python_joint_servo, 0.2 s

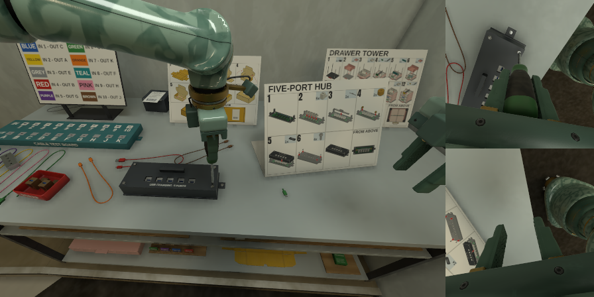R joints 114 72 -77 124 -125 140 92, 377 -322 232, 0 0 -100, -100 0 0, 38. L joints 136 15 -115 98 149 -88 19, 462 43 199, 0 1 -100, -97 -23 -1, 29. Torso joints 275. Base. Camera 176 4 466, 74 4 -68, 5 -100 0
right.servo_j([1.988, 1.252, -1.349, 2.162, -2.183, 2.442, 1.607])
right.gripper.move(0.038)
left.servo_j([2.370, 0.261, -2.013, 1.704, 2.598, -1.531, 0.333])
left.gripper.move(0.029)
torso.move(0.275)
base.move(0.000, 0.000, 0.000)

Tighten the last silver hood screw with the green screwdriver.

right.servo_j([1.989, 1.250, -1.349, 2.161, -2.183, 2.442, 1.607])
left.servo_j([2.410, 0.247, -2.069, 1.699, 2.629, -1.479, 0.744])
left.gripper.move(0.019)
